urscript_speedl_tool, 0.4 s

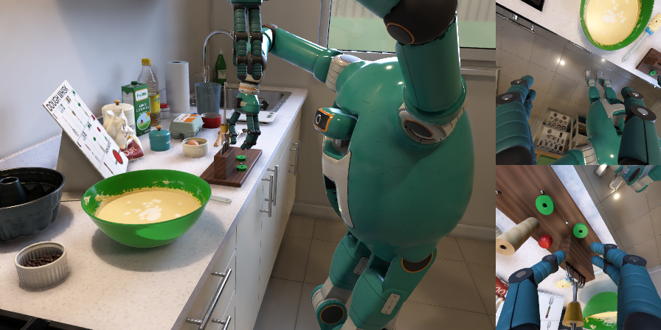R -14 390 1158, -15 98 -13, 68 0 -73, 38, tips 0 -28 145, 12 26 147, -12 28 147. L -6 97 706, 0 100 -1, -15 1 99, 126, tips 0 75 145, 12 -74 147, -12 -74 147. Base. Camera 497, 1 37 93, 100 -2 0

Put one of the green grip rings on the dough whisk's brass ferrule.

speedl(in_tool([0.024, 0.011, 0.090, 0.02, 0.39, 0.07]), a=5) # right
rq_move(176) # right
set_thumb([0.000, 0.000, 0.000]) # right
set_index([0.000, 0.003, 0.000]) # right
set_middle([0.000, 0.000, 0.000]) # right
speedl(in_tool([0.000, 0.000, 0.000, 0.00, 0.00, 0.00]), a=5) # left
rq_move(0) # left
set_thumb([0.000, 0.000, 0.000]) # left
set_index([0.000, 0.000, 0.000]) # left
set_middle([0.000, 0.000, 0.000]) # left
set_base([0.000, 0.000, 0.000])
